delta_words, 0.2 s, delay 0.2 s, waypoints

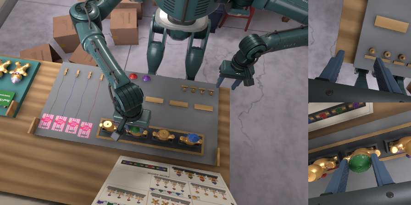R -67 603 125, -1 98 -20, -98 3 20, 41. L 310 635 318, -2 99 -17, -99 1 16, 54. Base. Camera 746, 0 94 35, 100 -1 0

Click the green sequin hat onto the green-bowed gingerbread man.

R right 1 up 3 tipaway 1 ccw 1 close 10 L left 1 near 2 tipaway 0 B500501500
